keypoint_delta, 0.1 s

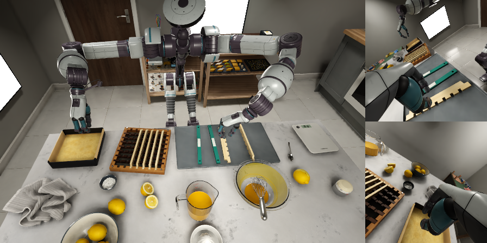R -477 735 719, -1 100 0, -3 0 -100, 15, tips 21 40 153, 30 75 154, 6 76 155. L 246 827 759, -2 100 0, 100 2 4, 14, tips 21 -40 153, 29 -75 154, 6 -75 154. Base. Camera 913, 0 70 72, 100 0 0

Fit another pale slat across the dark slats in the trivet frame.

R500500500500500496500500505t500500500i500500500m500500500 L553501504497500502506500502t500500500i500500500m500500500 B500500500
